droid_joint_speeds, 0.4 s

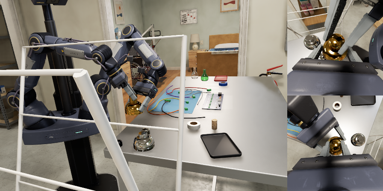R joints -67 57 -16 63 18 51 149, 365 344 172, 9 49 -87, 98 -18 0, 35. L joints -71 -22 -104 110 13 61 74, 363 343 119, 36 -67 -65, -88 -48 0, 84. Torso joints 477. Camera 1280 199 466, -93 19 -30, 23 97 -9

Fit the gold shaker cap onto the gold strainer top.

[0.00, 0.01, 0.00, 0.02, 0.00, -0.03, -0.01, 0.77, 0.00, 0.00, 0.00, 0.00, 0.00, 0.00, 0.00, 0.33, 0.000]
